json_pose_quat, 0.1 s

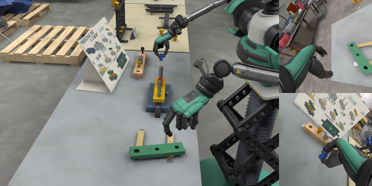R 372 -469 81, 0 1 -100, 98 -20 0, 13, tips 15 31 124, 24 59 126, 7 60 125, -10 40 60, -21 39 54. L 496 397 216, 0 1 -100, -98 -19 0, 66, tips 15 -6 125, 24 -87 125, 6 -87 126, -10 -40 66, -22 -39 59. Base. Camera 733 1115 782, -13 -85 -51, -99 14 0
{"right": {"position": [0.372, -0.469, 0.081], "rotation": [0.005, -0.773, -0.634, -0.003], "gripper": 0.013, "thumb": [0.015, 0.031, 0.124], "index": [0.024, 0.059, 0.126], "middle": [0.007, 0.060, 0.125], "ring": [-0.010, 0.040, 0.060], "little": [-0.021, 0.039, 0.054]}, "left": {"position": [0.496, 0.397, 0.216], "rotation": [0.003, -0.771, 0.636, 0.001], "gripper": 0.066, "thumb": [0.015, -0.006, 0.125], "index": [0.024, -0.087, 0.125], "middle": [0.006, -0.087, 0.126], "ring": [-0.010, -0.040, 0.066], "little": [-0.022, -0.039, 0.059]}, "base": [0.000, 0.000, 0.000]}

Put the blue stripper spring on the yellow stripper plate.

{"right": {"position": [0.394, -0.431, 0.106], "rotation": [0.005, -0.757, -0.654, -0.003], "gripper": 0.000, "thumb": [0.017, 0.046, 0.119], "index": [0.023, 0.050, 0.123], "middle": [0.006, 0.053, 0.122], "ring": [-0.010, 0.041, 0.058], "little": [-0.021, 0.040, 0.052]}, "left": {"position": [0.497, 0.397, 0.216], "middle": [0.006, -0.088, 0.126], "little": [-0.021, -0.040, 0.059]}}
